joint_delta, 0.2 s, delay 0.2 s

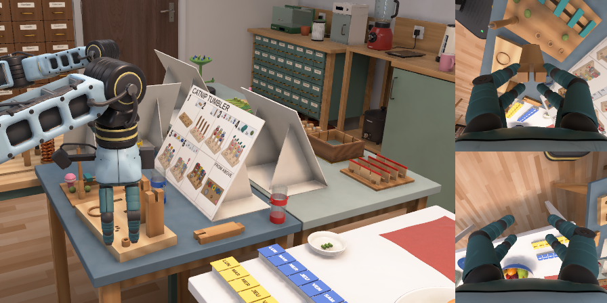R joints 116 64 -99 95 102 -103 -58, 472 -339 271, 0 0 -100, 0 100 0, 50, tips 19 -33 131, 19 33 131, -19 33 131, -19 -33 131. L joints 71 66 -57 107 -89 100 86, 463 291 197, 6 -13 -99, 69 73 -6, 31, tips 19 24 131, 19 -23 130, -19 -18 129, -19 18 129. Torso joints 650. Base. Camera 467 -1042 661, 22 91 -36, 97 -22 4

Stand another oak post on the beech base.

R502499501498502497500501t500500500i500500500m500500500r500500501 L531325447452450465424484t500495499i500508498m500501500r500499500 T498
